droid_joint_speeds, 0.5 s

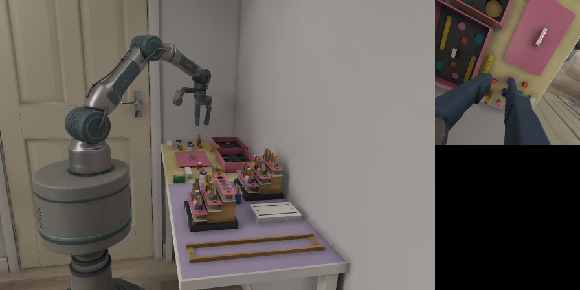R joints -19 40 75 1 67 -58, 636 211 934, -4 0 -100, -97 23 4, 30. Torso joints 100. Base. Camera -228 -1253 1305, 54 80 -28, 83 -55 3

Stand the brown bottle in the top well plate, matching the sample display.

[-0.18, 0.49, -0.72, 0.01, 0.23, 0.16, 0.66, 0.000, 0.000, 0.000, 0.000]
